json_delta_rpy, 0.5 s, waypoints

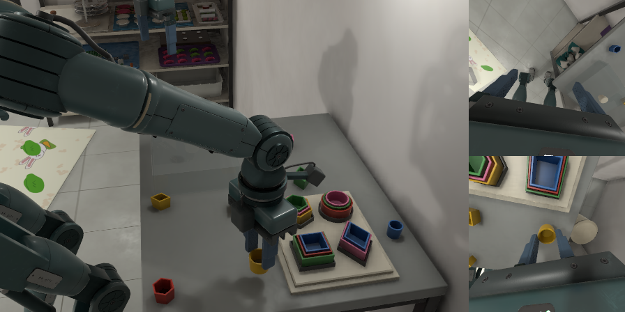R 261 -593 64, 0 -1 -100, -12 -99 1, 34. L 465 -5 188, 0 0 -100, 0 -100 0, 110. Base. Camera -98 -948 612, 53 62 -58, 76 -65 0

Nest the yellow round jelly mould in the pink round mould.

{"right": {"position": {"x": 113.7, "y": 4.7, "z": 35.4}, "rotation": {"roll": 0.0, "pitch": 0.1, "yaw": 0.1}, "grip": 0.28}, "left": {"position": {"x": 0.1, "y": -0.2, "z": 0.3}}, "base": {"forward": -0.4, "left": 0.3, "turn_left": 0.0}}
